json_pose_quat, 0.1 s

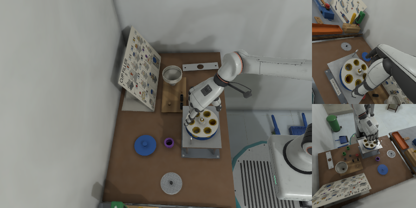R 525 -102 220, 1 0 -100, 88 48 0, 100, tips 21 -16 175, 21 149 176, 8 62 106, -14 57 94, -31 55 85. Base. Camera 596 445 1173, 13 -53 -84, -99 -8 -10
{"arm": {"position": [0.525, -0.102, 0.220], "rotation": [0.003, 0.509, 0.861, 0.000], "gripper": 0.100, "thumb": [0.021, -0.016, 0.175], "index": [0.021, 0.149, 0.176], "middle": [0.008, 0.062, 0.106], "ring": [-0.014, 0.057, 0.094], "little": [-0.031, 0.055, 0.085]}, "base": [0.000, 0.000, 0.000]}

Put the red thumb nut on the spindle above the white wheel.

{"arm": {"position": [0.525, -0.103, 0.223], "rotation": [0.003, 0.518, 0.855, 0.000], "gripper": 0.095, "thumb": [0.021, -0.009, 0.176], "index": [0.021, 0.145, 0.177], "ring": [-0.014, 0.057, 0.093], "little": [-0.030, 0.055, 0.084]}}
